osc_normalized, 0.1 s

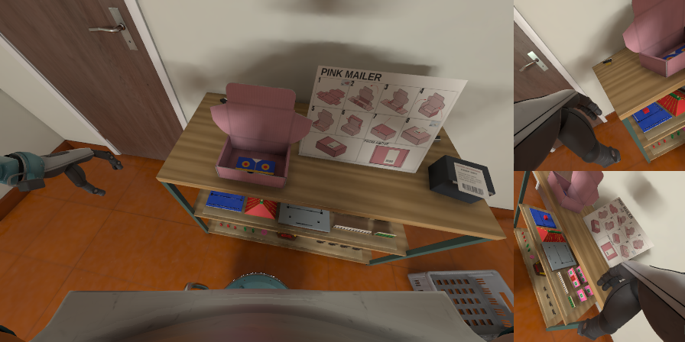R 152 -543 912, 2 -10 -99, 98 21 0, 72, tips 15 3 124, 21 90 125, 4 90 125. L 416 412 880, -2 -21 -98, -100 9 0, 68, tips 15 -5 124, 21 -89 125, 4 -89 125. Base. Head 0 56. Camera 159 1 1299, 56 0 -83, 0 -100 0

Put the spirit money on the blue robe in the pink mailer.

[0.000, 0.000, 0.000, 0.000, 0.000, 0.000, -0.50, 0.000, 0.000, 0.000, 0.000, 0.000, 0.000, 0.000, 0.000, 0.000, 0.000, 0.000, 0.000, 0.000, 0.000, 0.000, -0.43, 0.000, 0.000, 0.000, 0.000, 0.000, 0.000, 0.000, 0.000, 0.000, -0.010, -0.186, 0.044, 0.000, 0.000]
